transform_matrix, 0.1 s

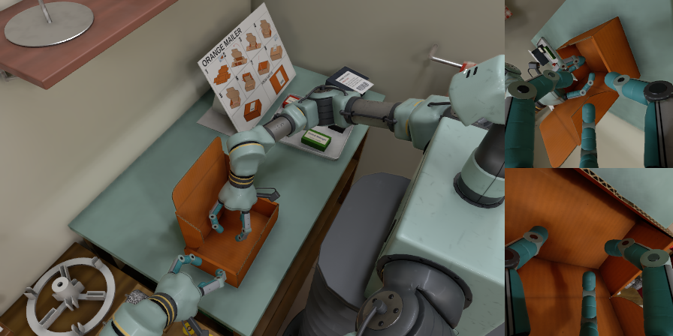R 447 33 74, -1 34 -94, -5 94 34, 65, tips 0 -61 149, 26 15 147, -26 15 147. L 406 200 159, 3 -79 -61, -2 61 -79, 44, tips 0 30 146, 26 -15 147, -26 -15 146. Base. Camera 136 451 933, 33 -55 -76, -86 -51 -1
right matrix: -0.999 -0.048 -0.015 0.447 -0.050 0.939 0.339 0.033 -0.002 0.339 -0.941 0.074; gripper: 0.065; thumb: 0.000 -0.061 0.149; index: 0.026 0.015 0.147; middle: -0.026 0.015 0.147
left matrix: -0.999 -0.022 0.026 0.406 -0.034 0.615 -0.788 0.200 0.002 -0.789 -0.615 0.159; gripper: 0.044; thumb: 0.000 0.030 0.146; index: 0.026 -0.015 0.147; middle: -0.026 -0.015 0.146
base: 0.000 0.000 0.000

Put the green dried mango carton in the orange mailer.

right matrix: -0.999 -0.039 -0.014 0.415 -0.041 0.951 0.305 -0.009 0.001 0.306 -0.952 0.112; gripper: 0.047; thumb: 0.000 -0.032 0.147; middle: -0.026 0.015 0.146
left matrix: -0.999 -0.021 0.027 0.404 -0.035 0.614 -0.789 0.201 0.000 -0.789 -0.614 0.159; index: 0.026 -0.015 0.146; middle: -0.027 -0.015 0.147
